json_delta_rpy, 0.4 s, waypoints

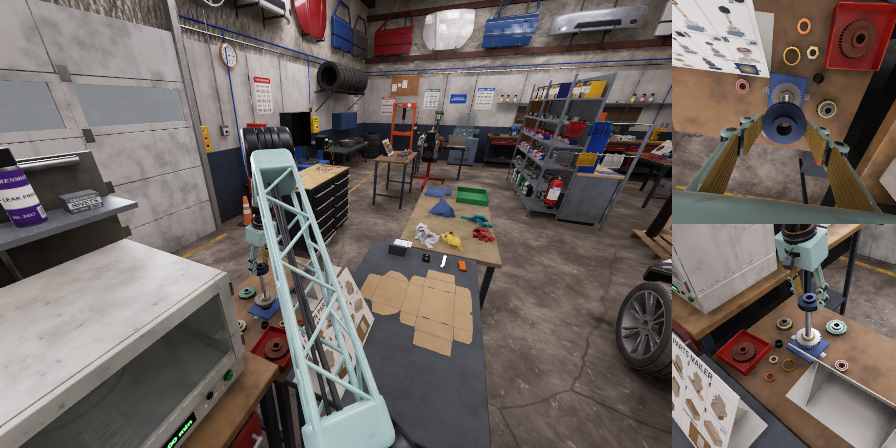R 767 -677 268, 20 -1 -98, 0 100 -1, 81. Camera 17 125 989, 36 -83 -43, -92 -40 0

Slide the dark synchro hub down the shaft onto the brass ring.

{"arm": {"position": {"x": -0.3, "y": 0.9, "z": -8.2}, "rotation": {"roll": 0.4, "pitch": 0.2, "yaw": 0.1}, "grip": 0.39}}
